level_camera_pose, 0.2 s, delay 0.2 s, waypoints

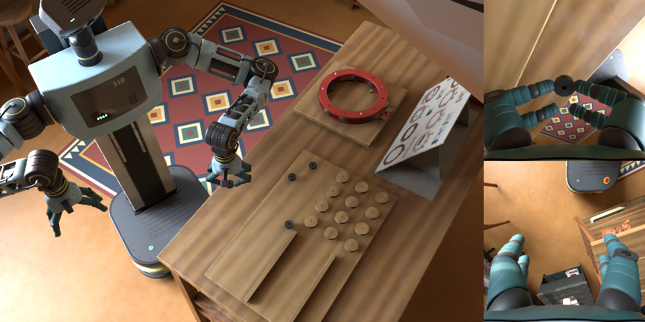R -512 1035 589, 1 100 0, 85 -1 53, 112, tips 19 -66 131, 19 66 131, -19 66 131, -19 -66 131. L -119 1149 750, 1 100 0, -100 1 5, 21, tips 19 18 109, 19 -19 109, -19 -15 107, -19 15 107. Base. Camera 1248, -6 81 58, 100 7 0
R372759397501600500585499553112t500500500i500500500m500500500r500500500 L470787438501600500400501505021t500500500i500500500m500500500r500500500 B500500500

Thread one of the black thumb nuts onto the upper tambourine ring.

R375758398500600500585500553112 L473788438501600500400501505006t500498499i500503499 B537584541
